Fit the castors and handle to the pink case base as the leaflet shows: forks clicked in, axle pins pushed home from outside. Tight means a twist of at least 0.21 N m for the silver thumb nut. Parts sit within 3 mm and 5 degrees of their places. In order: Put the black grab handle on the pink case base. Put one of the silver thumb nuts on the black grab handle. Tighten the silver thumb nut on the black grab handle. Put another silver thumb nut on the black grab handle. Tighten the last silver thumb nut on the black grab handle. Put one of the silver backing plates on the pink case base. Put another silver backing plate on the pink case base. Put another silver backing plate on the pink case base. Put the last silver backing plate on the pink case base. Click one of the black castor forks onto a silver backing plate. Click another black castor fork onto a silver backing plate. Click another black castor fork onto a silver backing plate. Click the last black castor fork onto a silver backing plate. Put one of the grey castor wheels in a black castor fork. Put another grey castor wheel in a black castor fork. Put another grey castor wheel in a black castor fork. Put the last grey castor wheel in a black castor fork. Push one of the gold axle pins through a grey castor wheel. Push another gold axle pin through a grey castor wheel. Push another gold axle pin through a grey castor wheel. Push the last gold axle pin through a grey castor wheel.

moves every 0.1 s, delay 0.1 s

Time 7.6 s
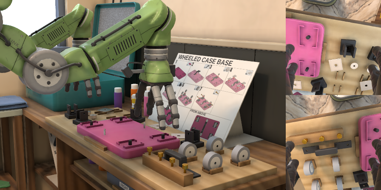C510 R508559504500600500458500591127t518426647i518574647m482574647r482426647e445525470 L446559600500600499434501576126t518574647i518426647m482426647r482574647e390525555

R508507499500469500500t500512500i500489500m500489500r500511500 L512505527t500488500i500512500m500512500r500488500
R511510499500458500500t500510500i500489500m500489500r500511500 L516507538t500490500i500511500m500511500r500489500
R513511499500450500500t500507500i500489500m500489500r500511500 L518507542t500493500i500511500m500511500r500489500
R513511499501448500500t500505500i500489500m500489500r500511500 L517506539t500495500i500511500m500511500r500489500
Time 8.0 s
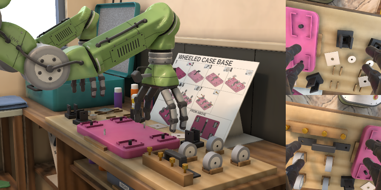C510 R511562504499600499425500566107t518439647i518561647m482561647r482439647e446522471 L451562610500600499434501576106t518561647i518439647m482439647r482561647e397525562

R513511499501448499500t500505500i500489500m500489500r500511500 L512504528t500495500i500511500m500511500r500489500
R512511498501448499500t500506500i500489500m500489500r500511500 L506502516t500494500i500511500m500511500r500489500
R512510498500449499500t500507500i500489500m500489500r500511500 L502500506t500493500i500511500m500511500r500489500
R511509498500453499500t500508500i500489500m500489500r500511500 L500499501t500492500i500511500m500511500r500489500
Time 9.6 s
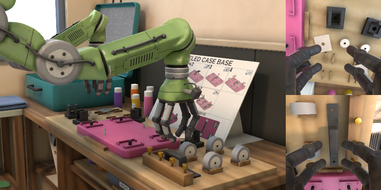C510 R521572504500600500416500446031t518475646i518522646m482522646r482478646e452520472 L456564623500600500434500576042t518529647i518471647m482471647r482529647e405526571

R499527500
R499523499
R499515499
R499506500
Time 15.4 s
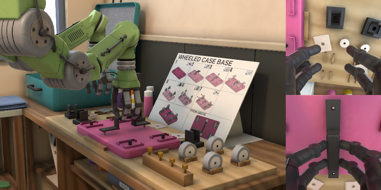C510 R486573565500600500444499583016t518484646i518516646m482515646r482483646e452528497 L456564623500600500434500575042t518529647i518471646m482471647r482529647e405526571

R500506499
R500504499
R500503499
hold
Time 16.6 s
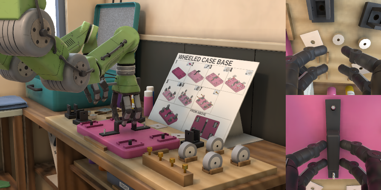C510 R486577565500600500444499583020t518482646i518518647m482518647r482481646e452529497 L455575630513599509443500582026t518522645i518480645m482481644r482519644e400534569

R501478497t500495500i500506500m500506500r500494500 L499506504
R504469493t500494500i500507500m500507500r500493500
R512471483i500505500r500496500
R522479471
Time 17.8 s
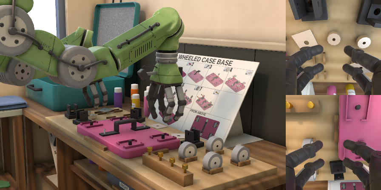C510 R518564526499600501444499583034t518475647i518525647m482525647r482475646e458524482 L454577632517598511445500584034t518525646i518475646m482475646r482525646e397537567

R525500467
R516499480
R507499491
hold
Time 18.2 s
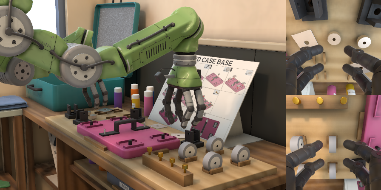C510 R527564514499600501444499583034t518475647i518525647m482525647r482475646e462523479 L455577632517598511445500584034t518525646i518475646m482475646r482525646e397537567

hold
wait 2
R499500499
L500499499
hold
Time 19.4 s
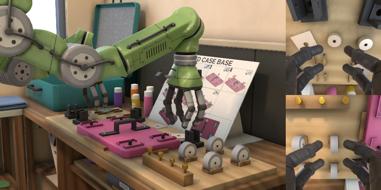C510 R527564514500600500444500583034t518475647i518525647m482525647r482475646e462523479 L454580632517598511445500584034t518525646i518475646m482475646r482525646e397538566

L499518499
L499510499
L499503499
L499501499
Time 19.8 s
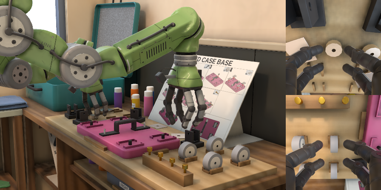C510 R527564514500600500444500583034t518475647i518525647m482525647r482475646e462523479 L455588632518598512445500584034t518525646i518475646m482475646r482525646e396539565

hold
hold
Lt500498500i500502500m500502500r500498500
Lt500496500i500504500m500504500r500496500
hold
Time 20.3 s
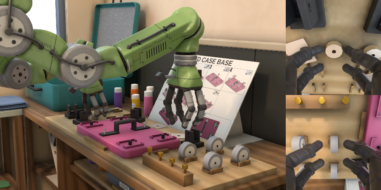C510 R527564514500600500444500583034t518475647i518525647m482525647r482475646e462523479 L455588632518598512445500584032t518524646i518476646m482476646r482524646e396539565

Lt500496500i500504500m500504500r500496500
Lt500496500i500504500m500504500r500496500
Li500504500m500504500r500496500
Lt500499500i500501500m500501500r500499500
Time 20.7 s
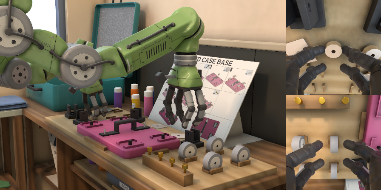C510 R527564514500600500444500583034t518475647i518525647m482525647r482475646e462523479 L454588632518598512445500584024t518520646i518479646m482481646r482519646e396539565

Lt500495498i500508497m500507498r500493498
Lt500490496i500516494m500513495r500487495
Lt500487495i500520492m500517493r500483493
L500498499m500512495r500488495
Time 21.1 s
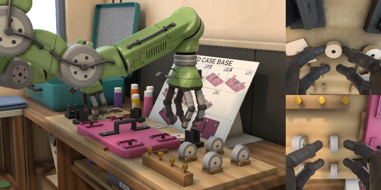C510 R527564514500600500444500583034t518475647i518525647m482525647r482475646e462523479 L454588632518598512445500584022t518519646i518481646m482487644r482513644e396539565

L501494498t500486495i500520493m500508497r500492497
L503488495500499500500
L510480487500498500500
L519475477500496500500i500520492
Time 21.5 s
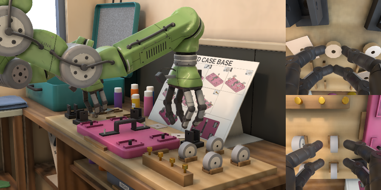C510 R527564514500600500444500583034t518475647i518525647m482525647r482475646e462523479 L456585631518598512445500583021t518518646i518481646m482494642r482506642e396539565

L529478466500494500500
L536485457499492500500
L540489452499492500500
L543491451500491500500
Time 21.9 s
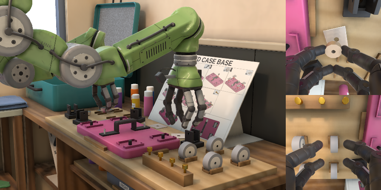C510 R527564514500600500444500583034t518475647i518525647m482525647r482475646e462523479 L469577616516598514437500578021t518518646i518481646m482494642r482506642e399538562

L543492451500491500500
L543492450499491500500
L542492450499492499500
L541493451500492499500
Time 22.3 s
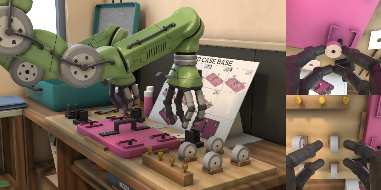C510 R527564514500600500444500583034t518475647i518525647m482525647r482475646e462523479 L487574596514598516427499569021t518518646i518481646m482494642r482506642e408536559

L537496456500492499500
L531501463499493499500
L520504477499496499500
L509506489
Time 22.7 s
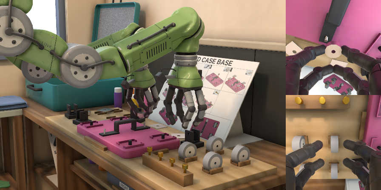C510 R528564514500600500444500583034t518475647i518525647m482525647r482475646e462523479 L501573581512598518421499561021t518518646i518481646m482494642r482506642e420533555

hold
L499501500500500499500
hold
hold
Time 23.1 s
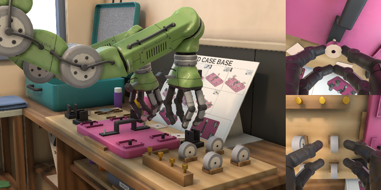C510 R527564514500600500444500583034t518475647i518525647m482525647r482475646e462523479 L503575578513598518420500560021t518518646i518481646m482494642r482506642e421532555

hold
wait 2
L498499501
hold
hold
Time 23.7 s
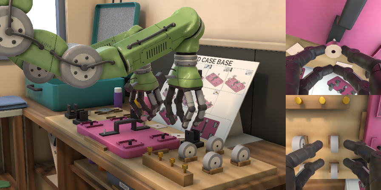C510 R528564514500600500444500583034t518475647i518525647m482525647r482475646e462523479 L503575578513598518420500560021t518518646i518481646m482494642r482506642e421533555

hold
L499501500
L498503500
L498504500
L498504500
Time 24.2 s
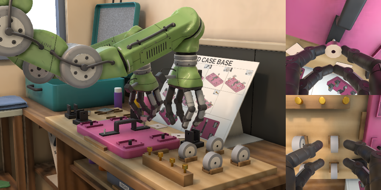C510 R528564514500600500444500583034t518475647i518525647m482525647r482475646e462523479 L503575578513598518420500560021t518518646i518481646m482494642r482506642e421533555

L499503500
L499503500
L499502500
hold
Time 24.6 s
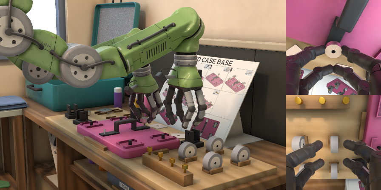C510 R528564514500600500444500583034t518475647i518525647m482525647r482475646e462523479 L503577578513598517420500560021t518518646i518481646m482494642r482506642e421533555

hold
hold
L499501500
L499503500
L499504500
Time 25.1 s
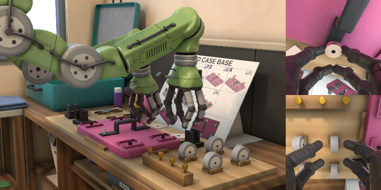C510 R528564514500600500444500583034t518475647i518525647m482525647r482475646e462523479 L503578578513598518420500560021t518518646i518481646m482494642r482506642e421533555

L499503500
hold
hold
Lt500490496i500515494m500504498r500496498
Lt500497499i500505498m500502499r500498499
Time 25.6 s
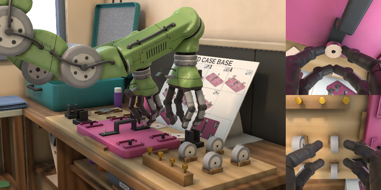C510 R528564514500600500444500583034t518475647i518525647m482525647r482475646e462523479 L503579578513598517420500560022t519519646i518481646m482493642r482507642e420534555

Lt500501500i500499500m500499500r500501500
Lt500501500i500499500m500499500r500501500
Lt500502500i500499500m500498500r500502500
Lt500502500i500498500m500498500r500502500
L499500500t500505500i500495500m500492501r500508501
Li500495500m500488503r500512503
Lt500502500i500498500m500487503r500513503
Lm500491503r500510503
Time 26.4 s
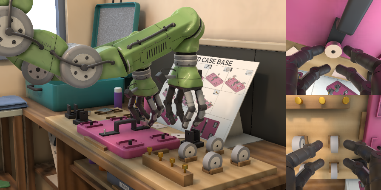C510 R528564514500600500444500583034t518475647i518525647m482525647r482475646e462523479 L503580578513598518420500560031t519523646i518476646m482488643r482512643e420534555

L499498500499500500500m500494502
L498493499498498500500r500503501
L498488499497494501500t500501500
L496489496492483503500m500499500
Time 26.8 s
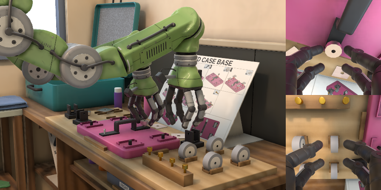C510 R528564514500600500444500583034t518475647i518525647m482525647r482475646e462523479 L503579578513598516420500559033t519524646i518475646m482476646r482524646e421533555

L495492493487472505500
L494496493487471507500r500501500
L495498495490478506500
L497499497495488503500
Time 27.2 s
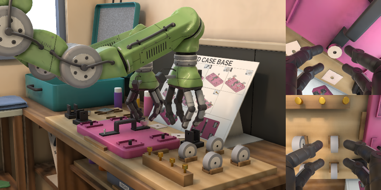C510 R528564514500600500444500583034t518475647i518525647m482525647r482475646e462523479 L501575576503600505405502531034t519525646i518475646m482475646r482524646e425530557

L498499499498496501500
hold
hold
L499499500500492500500t500498500i500502500m500503500r500498500
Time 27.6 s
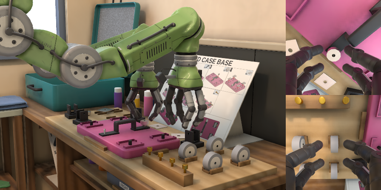C510 R528564514500600500444500583034t518475647i518525647m482525647r482475646e462523479 L501575575500600500402500521034t519525646i518475646m482475646r482525646e427529558

L499499500500481500500t500493500i500508500m500508500r500492500
L499499500500469500500t500489500i500511500m500511500r500489500
L499499500500461500500t500498500i500505499m500505499r500496499
L499499500500457500500t500487495i500519492m500520492r500481492
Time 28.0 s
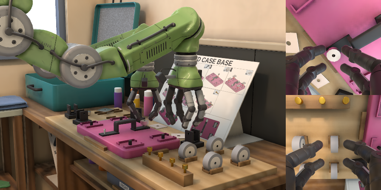C510 R528564514500600500444500583034t518475647i518525647m482525647r482475646e462523479 L501575575500600500400500496021t518518646i518481647m482482647r482519647e427529558

L498500500500458500500t500497500i500503500m500503500r500497500
L499499500500467500500t500493498i500510497m500510497r500490497
L499500500500478500500t500485493i500521489m500521489r500479489
L499505500500489499500t500502501i500498501m500498501r500502501
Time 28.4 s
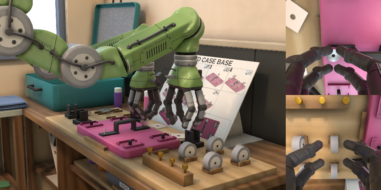C510 R528564514500600500444500583034t518475647i518525647m482525647r482475646e462523479 L501575575500600500418499443004t518511645i518491644m482492644r482509644e427530558

L498509500t500501501i500499502m500501501r500499501
L498507500t500505503i500490505m500492504r500507504
Li500493503
L499500500500500500500m500494502
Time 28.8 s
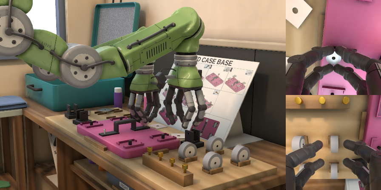C510 R528564514500600500444500583034t518475647i518525647m482525647r482475646e462523479 L501578575500600500424500435002t518510645i518493644m482493645r482508645e427531558

hold
Lt500498500i500502500m500503500r500497500
Lt500496500i500504500m500505500r500495500
Lt500496500i500504500m500506500r500495500
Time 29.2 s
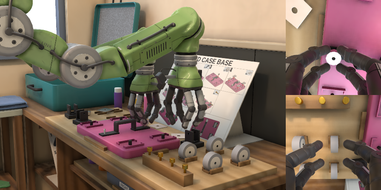C510 R528564514500600500444500583034t518475647i518525647m482525647r482475646e462523479 L501578575500600500424500435010t518513646i518487646m482487647r482513647e427531558

Lt500496500i500504500m500506500r500499500
Lt500495500i500505500m500501499
Lt500494497i500509496m500510495r500489495
Lt500483490i500525485m500526484r500472484
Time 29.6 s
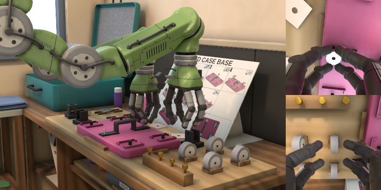C510 R527564514500600500444500583034t518475647i518525647m482525647r482475646e462523479 L501578575500600500424500435002t519509647i518491647m482492648r482510647e427531558

Lt500479487i500530480m500533479r500466479
Lt500478487i500530480m500533478r500468479
Lr500469480
L499500500500504500500
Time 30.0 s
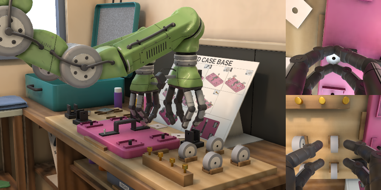C510 R527564514500600500444500583034t518475647i518525647m482525647r482475646e462523479 L501578575500600500424500435000t519505645i518496644m482495645r482504644e427531558

L499500500500524500500
L499500500500546500500t499478486i500531479m500534477r500468478
L498500500500557500500t499475484i500535475m500537473r500464474
L498500500500560500500t500473482i500538471m500538470r500463471
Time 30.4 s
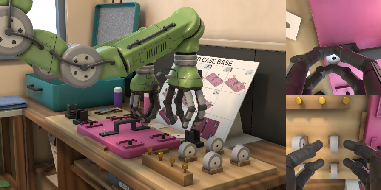C510 R527564514500600500444500583034t518475647i518525647m482525647r482475646e462523479 L501578575500600500404500473000t519504644i518496644m482497645r482503644e427531558

L499501500500560500500m500539469
L499501500500560500500i500536472
L499501500500560500500
L499501500500561500500t499474482
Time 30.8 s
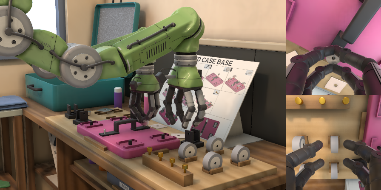C510 R527564514500600500444500583034t518475647i518525647m482525647r482475646e462523479 L501578575500600500416500555000t519504645i518497644m482496645r482504644e427530558

L499501500500561500500
L499501501500560500500m500540468
L499501501500560500500
L499501501500560500500
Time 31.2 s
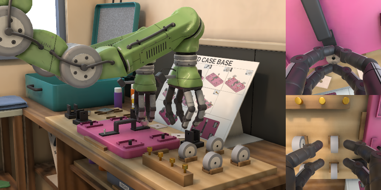C510 R527564514500600500444500583034t518475647i518525647m482525647r482475646e462523479 L501578575500600500487500599000t518505645i518496644m482495646r482504644e427528558

L499501500500560500500
L499501501500560499500
L499501501500560499500
L499501500500560500500r500462470
